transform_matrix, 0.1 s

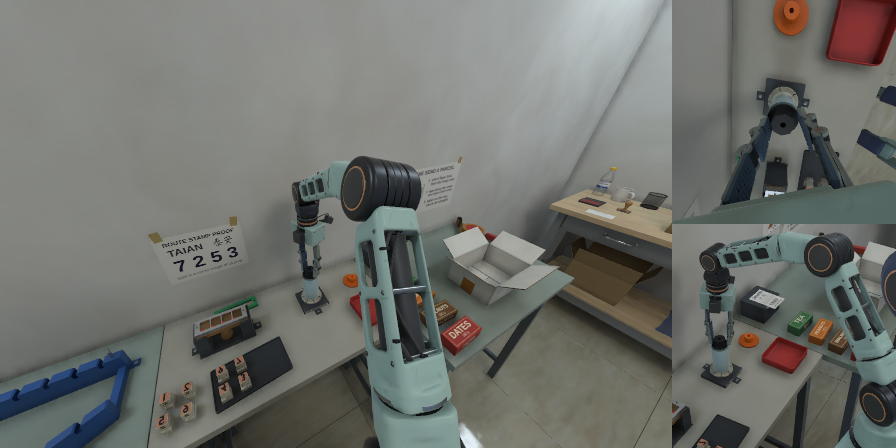R 598 -17 1014, -1 2 -100, -84 -53 0, 44. Base. Camera 5 104 1540, 81 -30 -50, -34 -94 0
matrix: 0.535 -0.845 -0.010 0.598 -0.845 -0.535 0.017 -0.017 -0.020 -0.001 -1.000 1.014; gripper: 0.044
base: 0.000 0.000 0.000

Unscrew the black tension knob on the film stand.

matrix: 0.049 -0.999 -0.012 0.598 -0.999 -0.049 0.018 -0.017 -0.018 0.011 -1.000 1.014
